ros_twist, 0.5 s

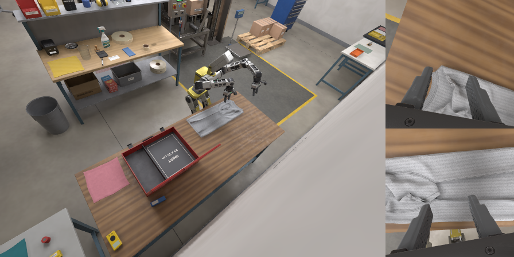R 396 -196 302, 14 0 -99, -4 -100 0, 51. L 554 100 321, 31 0 -95, -3 -100 -1, 48. Base. Camera 864 -1494 1512, -31 51 -80, 74 66 13

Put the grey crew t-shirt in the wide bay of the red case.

right_twist: {linear: {x: 0.000, y: 0.000, z: 0.000}, angular: {x: 0.00, y: 0.00, z: 0.00}}
right_gripper: {position: 0.051}
left_twist: {linear: {x: 0.000, y: 0.000, z: 0.000}, angular: {x: 0.00, y: 0.00, z: 0.00}}
left_gripper: {position: 0.048}
cmd_vel: {linear: {x: 0.015, y: -0.002}, angular: {z: -0.588}}
